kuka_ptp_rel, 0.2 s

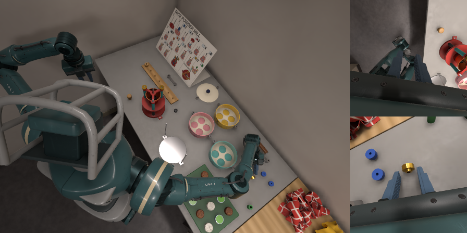R joints 62 60 -81 55 -126 100 -47, 375 -635 26, -51 -50 -70, -70 71 0, 35. L joints 119 72 -86 128 117 -108 -74, 301 281 312, 0 0 -100, 71 -70 0, 25. Torso joints 386. Base. Camera 9 -249 1020, 42 13 -90, 46 -88 9

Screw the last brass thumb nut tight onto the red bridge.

R: PTP_REL {A1 1.11, A2 2.46, A3 2.05, A4 3.55, A5 2.34, A6 0.05, A7 -0.12}
R: GRIP(47.1)
L: PTP_REL {A1 0.07, A2 -0.08, A3 0.04, A4 0.07, A5 0.09, A6 -0.01, A7 0.17}
